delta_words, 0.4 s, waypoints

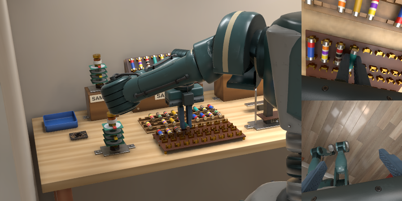R 755 360 1093, 0 100 0, 87 0 -49, 110. L 69 606 1451, 1 100 0, 96 -1 27, 11. Base. Camera 648, -2 34 94, 100 7 0

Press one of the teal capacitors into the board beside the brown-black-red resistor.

L down 19 away 1 close 11
